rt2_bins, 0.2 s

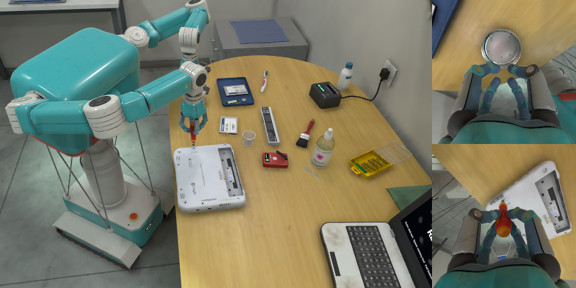R 479 18 879, 0 0 -100, 70 -71 0, 17, tips 0 -16 122, 14 0 122, 0 14 122, -16 0 122. L 313 290 840, 0 0 -100, 57 -82 0, 22, tips 0 18 123, 18 0 123, 0 -18 123, -18 0 123. Base. Camera 921 -764 1674, -30 65 -69, 90 44 3

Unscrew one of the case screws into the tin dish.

0 127 128 128 128 128 39 251 128 128 128 128 128 128 128 128 128 128 128 128 128 128 128 128 128 128 211 128 128 128 128 128 128 128 128 128 128 128 128 128 128 128
